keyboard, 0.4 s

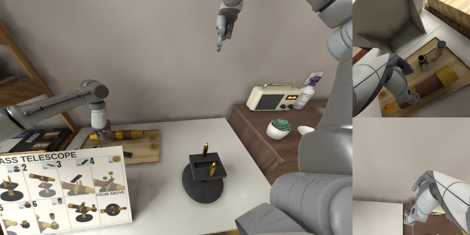R 177 83 569, 0 100 0, 32 0 95, 39, tips 13 13 128, 16 89 129, 7 47 80, -11 44 72. L -373 454 449, -4 92 39, -11 -39 91, 65, tips 12 -10 134, 25 -92 136, 6 -92 136, -11 -44 71. Base. Head -21 39. Camera 584, 0 63 78, 100 0 0

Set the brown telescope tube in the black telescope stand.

L> a3 f22 w12 e1
